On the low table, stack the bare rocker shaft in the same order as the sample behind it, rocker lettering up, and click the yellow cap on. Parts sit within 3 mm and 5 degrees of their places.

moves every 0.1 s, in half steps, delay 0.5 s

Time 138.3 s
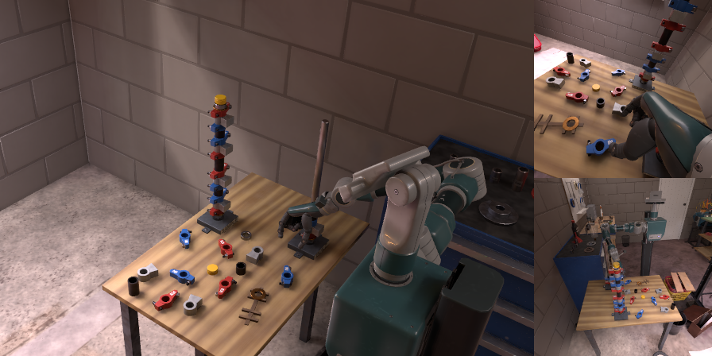C535 R533782578477592467418500557037t515511625i515581626m506544574r490540566l478539559e635705556

R500562484495492503500
R501564490498494501500
R500552494498496501500
R499538496500496500500
R499518498
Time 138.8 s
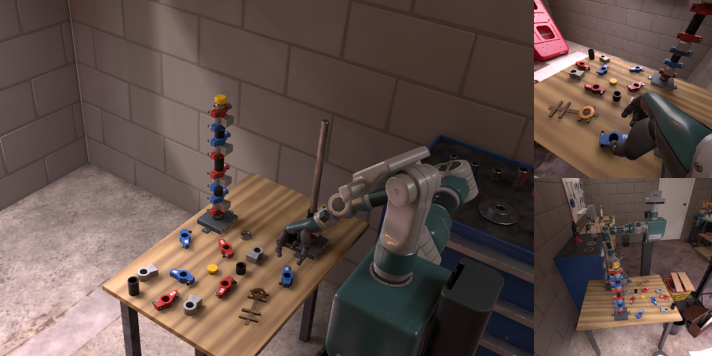C535 R533795571478588457411500545033t515513624i515579625m506544574r490540566l479539560e630709559

hold
R501498498
hold
hold
hold
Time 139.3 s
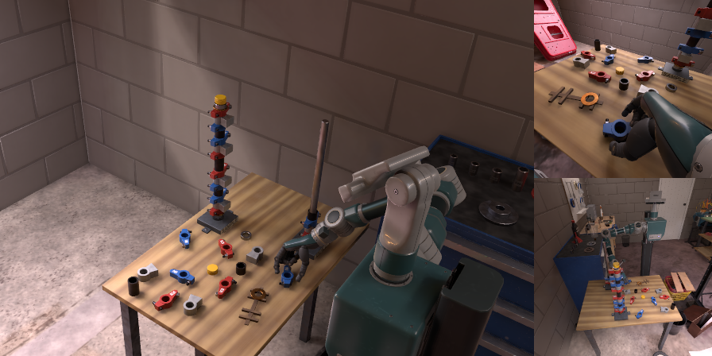C535 R533807570480587455409500541034t515513624i515580625m506544575r490540566l478539560e625715561

hold
R499496498
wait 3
R501498498499500502500t500506500i500494500
R500500500t500512500i500489500
Rt500512500i500488500
R501500498t500511500i500489500
Rt500500499i500499500
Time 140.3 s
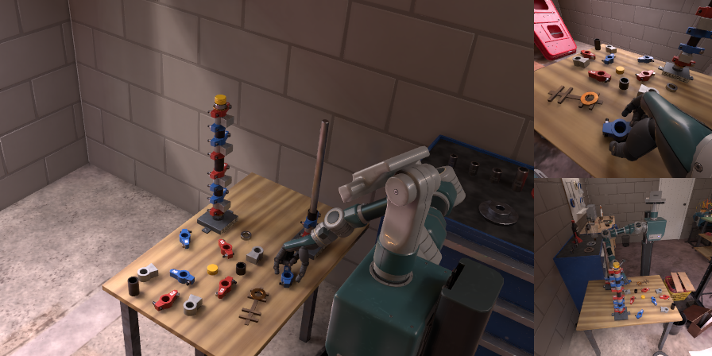C535 R533807570480587455409500542034t515513624i515580625m506544575r490540566l478539560e626715561

Rt500507498i501492498m500500498r500501498l501500498
Rt501516495i502484495m500500497r500500497
Rt502521495i503480494m500500497r500500497l501500497
Rm500500497r500500497
Rt502522494i503479493m500500497r500500497l500500497
